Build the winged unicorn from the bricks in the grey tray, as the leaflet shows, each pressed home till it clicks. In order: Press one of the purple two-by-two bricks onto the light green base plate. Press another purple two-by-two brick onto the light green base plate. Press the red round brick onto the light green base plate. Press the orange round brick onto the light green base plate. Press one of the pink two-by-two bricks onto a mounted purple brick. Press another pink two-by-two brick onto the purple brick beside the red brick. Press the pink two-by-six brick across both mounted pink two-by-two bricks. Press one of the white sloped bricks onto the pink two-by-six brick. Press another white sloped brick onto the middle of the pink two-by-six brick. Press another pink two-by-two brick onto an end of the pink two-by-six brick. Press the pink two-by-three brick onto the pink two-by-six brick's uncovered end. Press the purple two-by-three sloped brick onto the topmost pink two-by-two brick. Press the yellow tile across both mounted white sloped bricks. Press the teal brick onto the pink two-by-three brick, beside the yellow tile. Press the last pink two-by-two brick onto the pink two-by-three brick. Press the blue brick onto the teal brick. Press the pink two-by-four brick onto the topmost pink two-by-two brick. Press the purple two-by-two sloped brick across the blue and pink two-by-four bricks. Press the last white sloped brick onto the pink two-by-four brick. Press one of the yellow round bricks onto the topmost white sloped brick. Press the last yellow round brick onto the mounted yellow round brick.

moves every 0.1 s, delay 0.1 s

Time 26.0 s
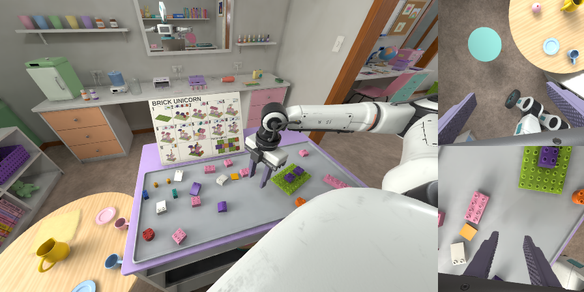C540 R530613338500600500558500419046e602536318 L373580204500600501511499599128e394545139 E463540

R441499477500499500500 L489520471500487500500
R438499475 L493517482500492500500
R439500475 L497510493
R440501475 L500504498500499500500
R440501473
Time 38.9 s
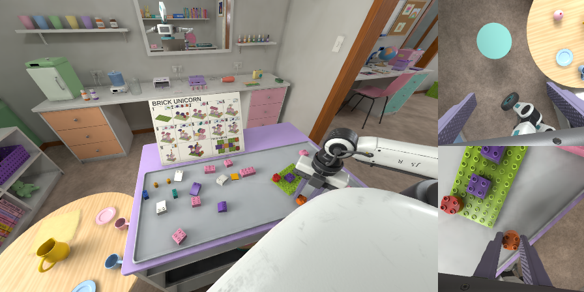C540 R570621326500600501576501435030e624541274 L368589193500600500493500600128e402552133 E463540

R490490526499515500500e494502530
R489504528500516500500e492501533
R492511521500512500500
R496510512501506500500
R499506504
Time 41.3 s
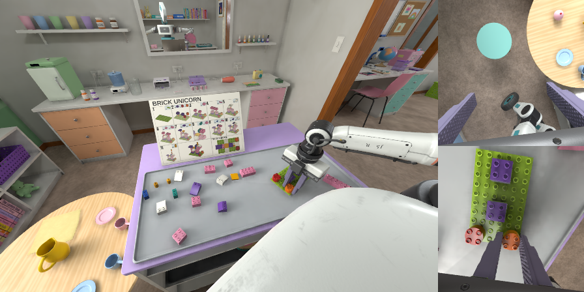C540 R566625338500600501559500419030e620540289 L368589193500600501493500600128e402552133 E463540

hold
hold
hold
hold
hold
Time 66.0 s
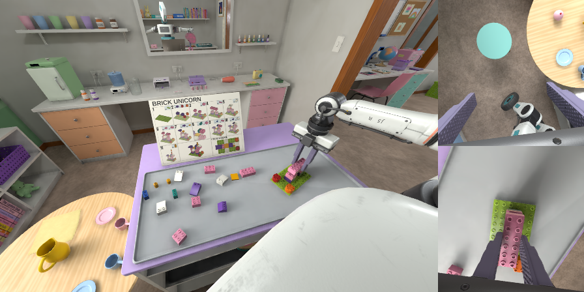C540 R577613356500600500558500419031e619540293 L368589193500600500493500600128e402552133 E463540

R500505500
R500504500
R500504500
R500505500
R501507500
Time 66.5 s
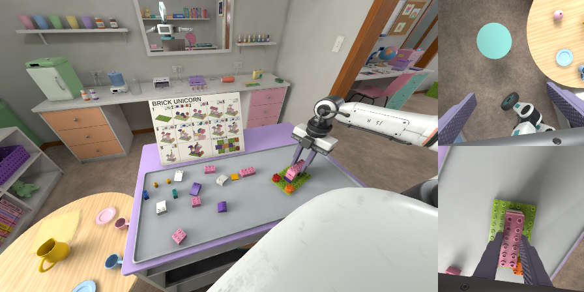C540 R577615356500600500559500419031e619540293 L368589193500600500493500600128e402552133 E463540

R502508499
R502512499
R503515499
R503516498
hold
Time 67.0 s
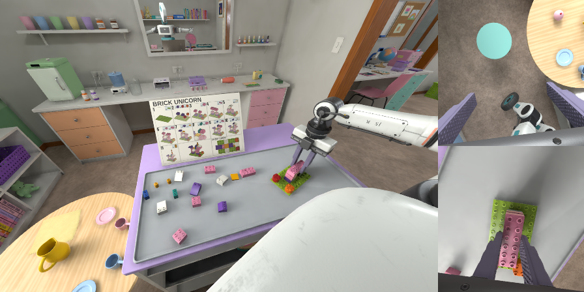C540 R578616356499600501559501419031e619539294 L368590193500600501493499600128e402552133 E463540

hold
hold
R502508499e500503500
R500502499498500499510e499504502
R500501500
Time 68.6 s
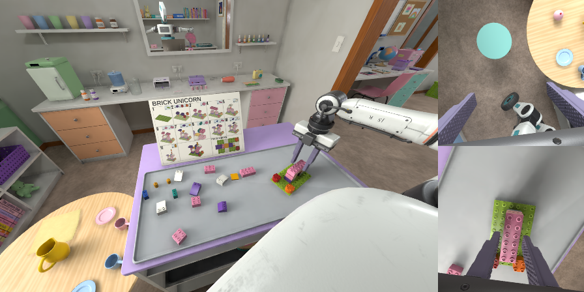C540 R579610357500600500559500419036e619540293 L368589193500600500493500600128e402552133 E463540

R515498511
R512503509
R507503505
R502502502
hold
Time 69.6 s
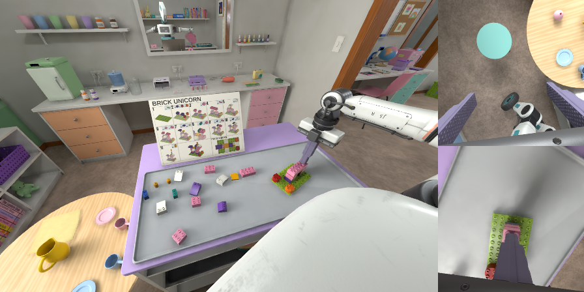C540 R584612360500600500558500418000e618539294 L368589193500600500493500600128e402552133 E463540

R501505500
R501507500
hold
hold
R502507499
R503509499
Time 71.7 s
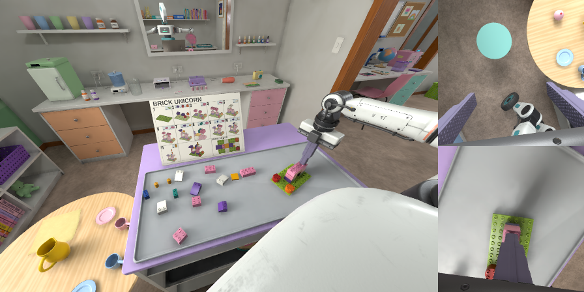C540 R585612361498600500558501419000e619539295 L369589193500600501493499600128e402552134 E463540

R506521498
R506522498
hold
R507522498
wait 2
R504512499e500504499
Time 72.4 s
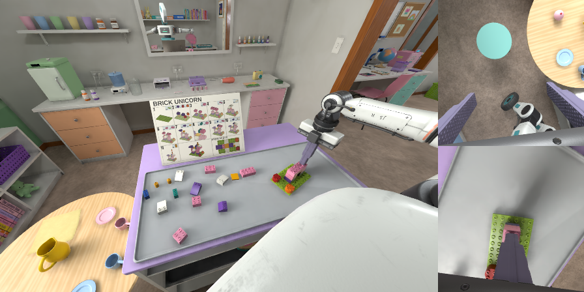C540 R585612362498600500558501419000e619539295 L369589193500600501493499600128e403552134 E463540

R501502499
R500495500
R500491500
R499492500
hold
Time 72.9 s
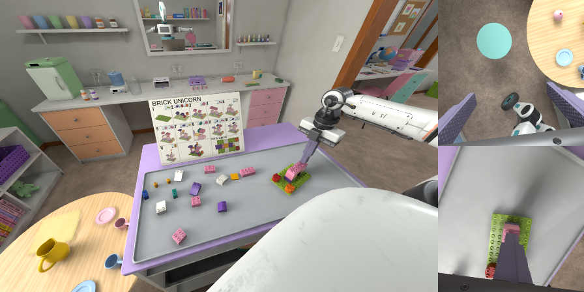C540 R584610360500600500558500418000e619540294 L368589193500600500493500600128e402552133 E463540

hold
hold
R498497498
R494495496
R487496491
R479498485
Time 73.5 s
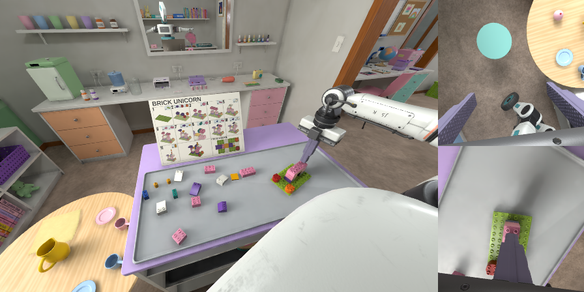C540 R582608359500600500558500418000e619540293 L368589193500600500493500600128e402552133 E463540

R476500482
R477503483
R484505489500500500500e500502500
R491506494e500503500
R496504498
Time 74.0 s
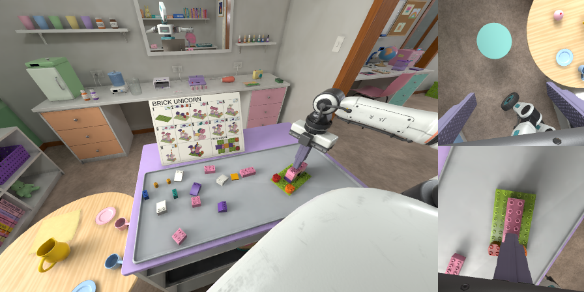C540 R572609352500600500558500418000e619540293 L368589193500600500493500600128e402552133 E463540

R499502499
hold
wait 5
R501501500
hold
hold
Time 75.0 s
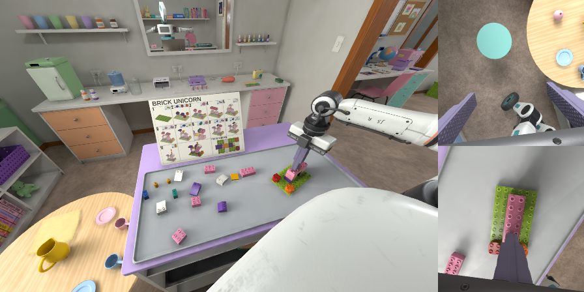C540 R571610351500600500558500418000e619540293 L368589193500600500493500600128e402552133 E463540

hold
R500503500
R499505500
R499506500
R500505500
R501505500
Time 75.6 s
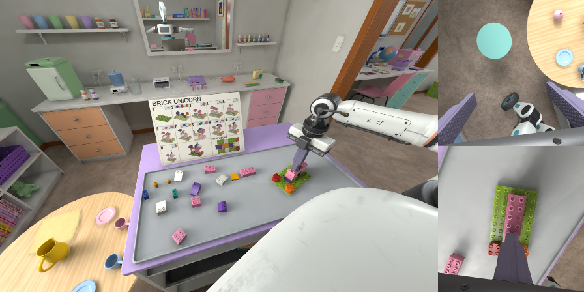C540 R571612351500600500558500419000e619540293 L368589193500600500493500600128e402552133 E463540

R501505500
R502506500
hold
hold
R501502500
R500500500
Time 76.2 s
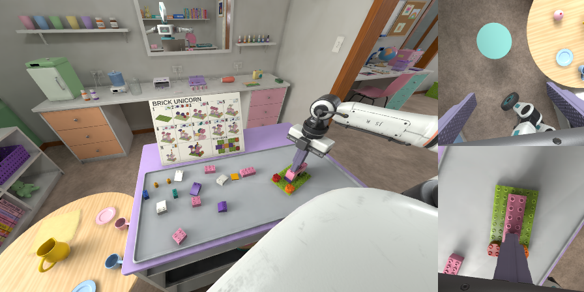C540 R571612351500600500558500419000e619540293 L368589193500600500493500600128e402552133 E463540

R500495500
R500491500
R500493500
hold
hold
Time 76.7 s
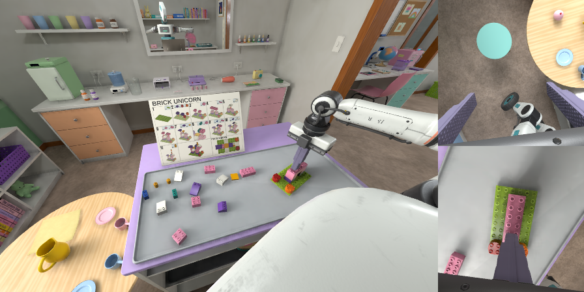C540 R571610351500600500558500419000e619540293 L368589193500600500493500600128e402552133 E463540

R497494500500499500540
R492488500500499500540
R480488500500498500540
R467492499500496500540
R453497498500494500527
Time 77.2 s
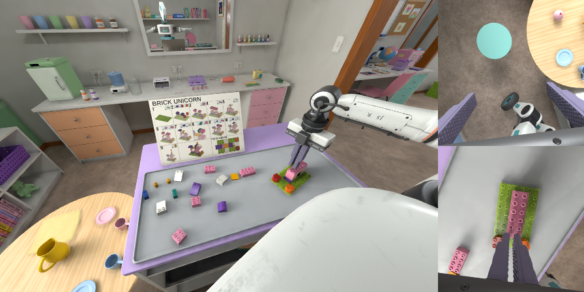C540 R565606351500600500560500420029e616539298 L368589193500600500493500600128e402552133 E463540

R444500498500493500500
R439503498500492500500
R438505498500492500500
R438507498500492501500
R438508498500492501500e456494539 Le500501500
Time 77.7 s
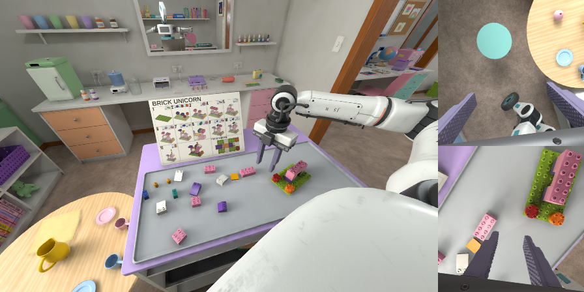C540 R533607350501600500571500429045e599536321 L368589193500600500493500600128e402552133 E463540

R439509498500492500500e452493536
R441510499500492501500
R450516498500493501500
R461520498500495501500
R476518499500497501500
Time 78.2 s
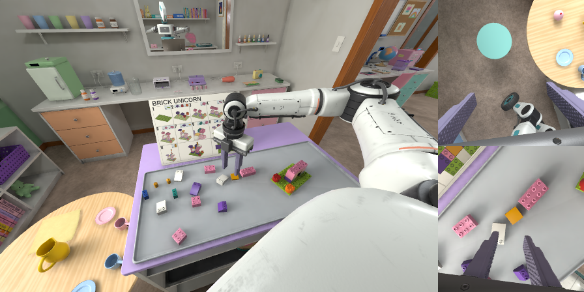C540 R503613349501600500580499440045e574535336 L368588193500600500493500600128e402552133 E463540

R489513500
R497506500
hold
hold
hold
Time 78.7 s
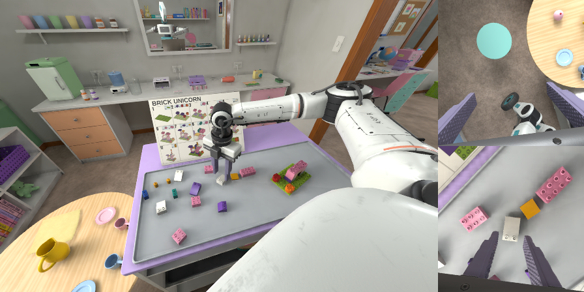C540 R498618348500600500581500441045e571536337 L368588193500600500493500600128e402552133 E463540

hold
R499507501
R499514501
R500519500
R501519500
R501514500
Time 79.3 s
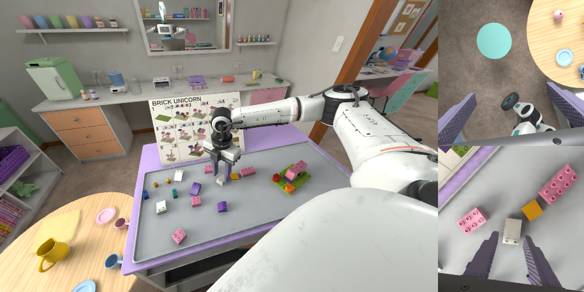C540 R498624349500600500581500441045e570539338 L368588193500600500493500600128e402552133 E463540

R500509500
hold
hold
R500500500500499500460
R500500500500499500460
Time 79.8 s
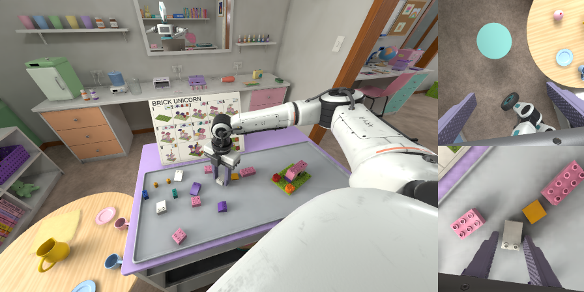C540 R498627349500600500581500441045e570540338 L368588193500600500493500600128e402552133 E463540

R500500500500500500460
hold
hold
R500500500500500500469
hold
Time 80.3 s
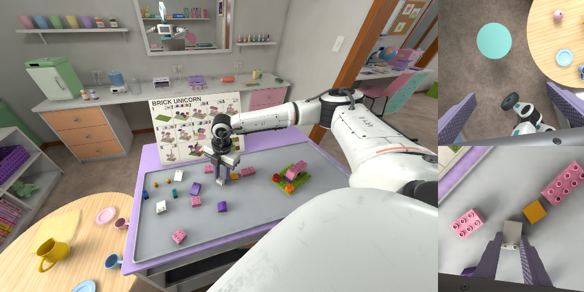C540 R498627349500600500581500442031e570540338 L368588193500600500493500600128e402552133 E463540

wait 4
R500492500
R502482500500501500500
R507474500500505500500
R513471501500509500500
R524474501500516500500
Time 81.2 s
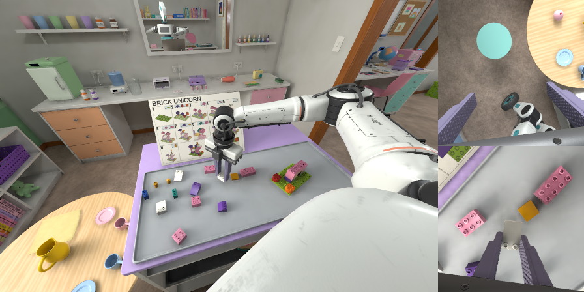C540 R501617349500600500577500436031e574537336 L368588193500600500493500600128e402552133 E463540

R535480502500523500500e531491485
R542484502500528500500
R546487502499531500500
R548488503499532499500
R548488503500532499500
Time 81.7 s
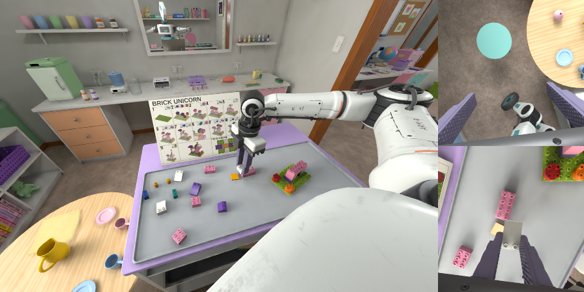C540 R524608350499600500534500406031e595535325 L368589193500600500493500600128e402552133 E463540

R547489503500532499500
R547490503500532499500
R547491503500531500500
R547492502500531500500
R548495502499532499500
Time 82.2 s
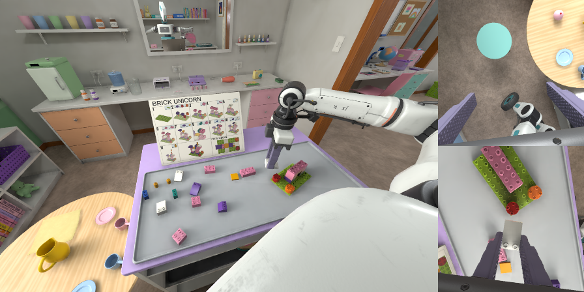C540 R550603351499600500474500403031e611537307 L368589193500600500493500600128e402552133 E463540

R547499503499532499500e517507471
R546502503500531499500e514509473
R545504503500530499500
R539506502500525499500
R530508502500520500500
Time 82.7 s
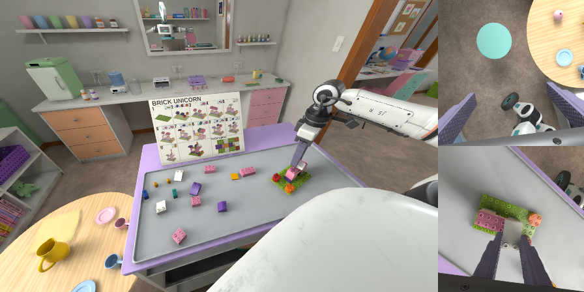C540 R574604353500600500426499432031e619540293 L368588193500600500493500600128e402552133 E463540

R518509501501512500500
R509510501501506499500
R503506500500502499500
hold
hold
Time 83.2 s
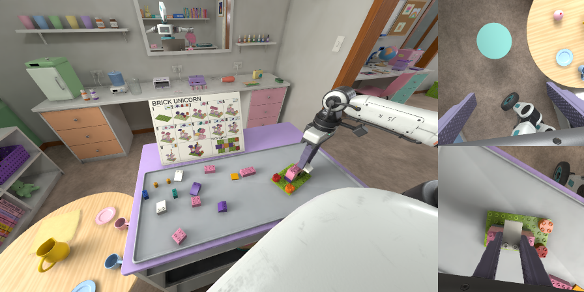C540 R579607353500600500419500442031e620540290 L368588193500600500493500600128e402552133 E463540

R500500500
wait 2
R500503500
R500505499
R500505499
R500504500
R500504500
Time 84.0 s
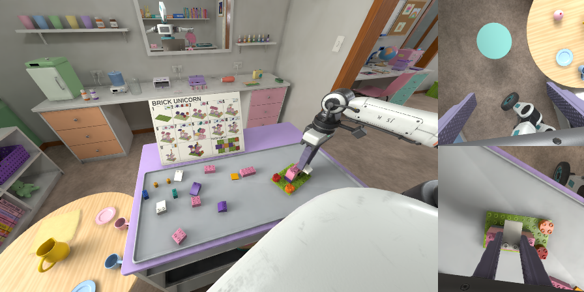C540 R579609353500600500419500442031e620540290 L368588193500600500493500600128e402552133 E463540

R500504500
R501505500
R501505500
R501506500
R501505500
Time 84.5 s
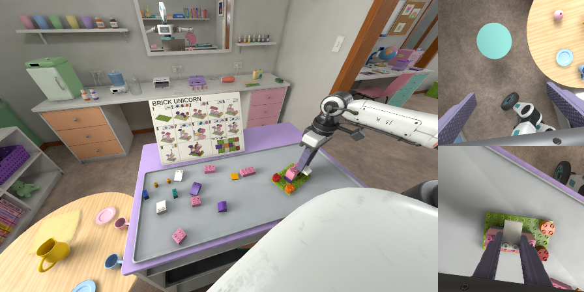C540 R580611353500600500419500442031e620540290 L368589193500600500493500600128e402552133 E463540

R501505500
hold
hold
R501503500
R500501500500500500510e500504499
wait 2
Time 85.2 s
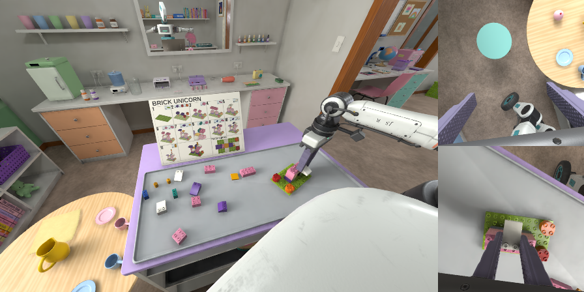C540 R579611353500600501419500442040e620541289 L368589193500600500493500600128e402552133 E463540

hold
hold
hold
R500490500
R499481500500500500505
R493476498
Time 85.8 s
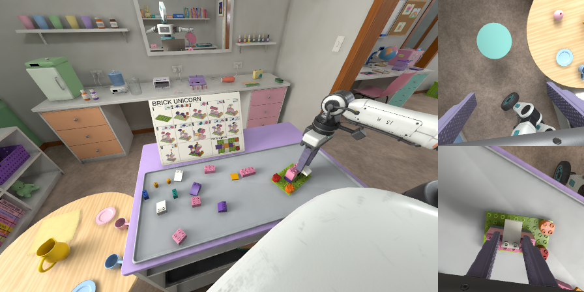C540 R579608353500600501419500442041e620541289 L368589193500600500493500600128e402552133 E463540

R485477496499501500500
R470484493
R456492489500502500500
R446499486500503500500
R440502484500503500500
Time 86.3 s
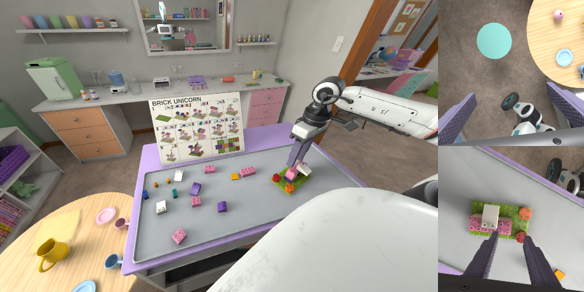C540 R564600349500600501417500444046e618539295 L368589193500600500493500600128e402552133 E463540

R437504483500503500500
R436504483499503501500
R436504484499503501500
R437505484500503501500e458492544 Le500501500
R437506484500503501500
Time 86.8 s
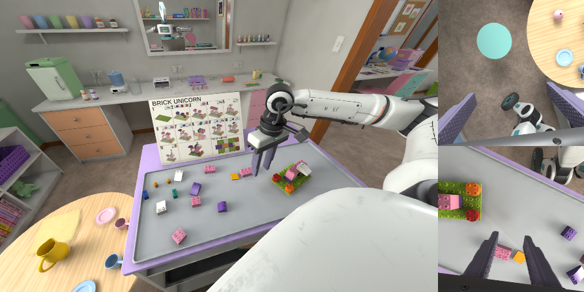C540 R529602340501600500414500448046e604536317 L368589193500600500493500600128e402552133 E463540

R437506484500503501500
R437507483500503501500
R437507484500503501500
R437507484500503501500e436498522
R437508484500503501500e433497515
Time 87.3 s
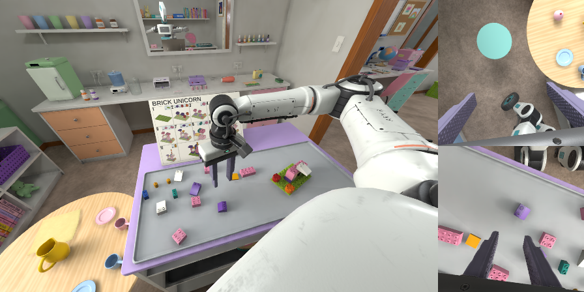C540 R492607330501600500411501454046e566533339 L368589193500600500493500600128e402552133 E463540

R437508484500503501500 Le501497498
R437509484500502501500
R437510484500502501500
R439511485500503501500
R447512487501503501500
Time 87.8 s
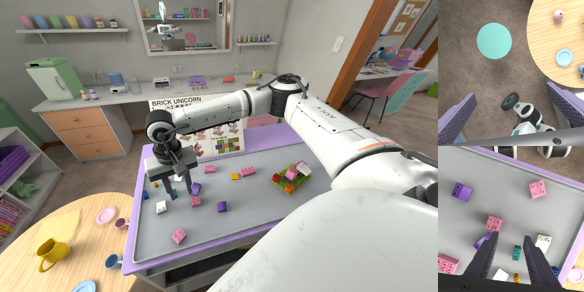C540 R458612321501600499409501458046e529534339 L368589193500600500493500600128e402552132 E463540

R458513490501502501500
R474514495
R487512499
R496507500
R499502500
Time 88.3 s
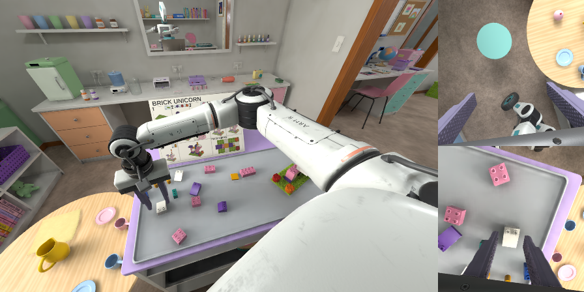C540 R445618317500600500408500460046e516538335 L368589193500600500493500600128e402552132 E463540

hold
hold
R501507501
R501514501500501500500
R501518501
R500518500
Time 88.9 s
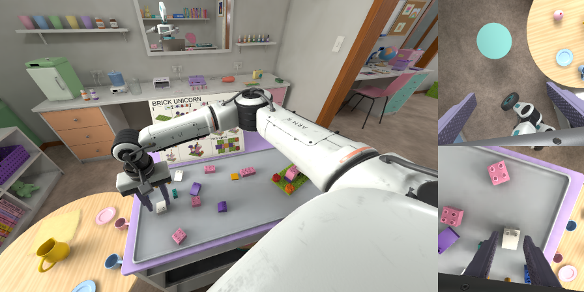C540 R445622318500600500408500461046e516541335 L368589193500600500493500600128e402552132 E463540

R500514500
R500509500
R500504500
hold
R500500500
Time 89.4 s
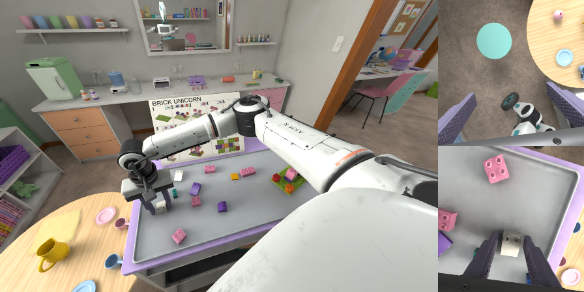C540 R445627318500600500408500461046e516543335 L368589193500600500493500600128e402552132 E463540

R500500500500500500460
R500500500500500500460
R500500500500500500460
R500500500500500500466
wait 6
R502490500
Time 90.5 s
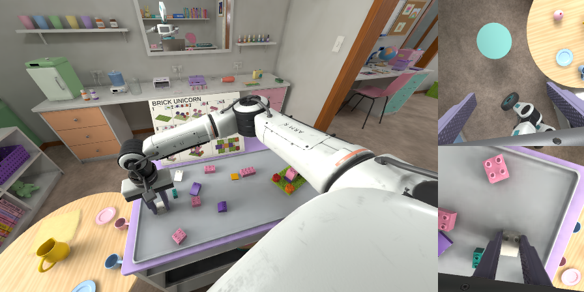C540 R445627318500600500408500461031e516543334 L368589193500600500493500600128e402552132 E463540

R505479501
R516470505500499500500
R529468510
R545474515499498500500
R557483518499497499500
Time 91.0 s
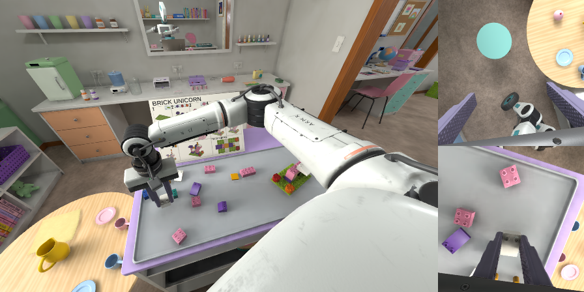C540 R452616320499600501408500460031e524537338 L368589193500600500493500600128e402552132 E463540

R562487519500497499500
R563489520500497499500
R564490521500497499500
R565490521499497499500e568494488
R565491520499497499500
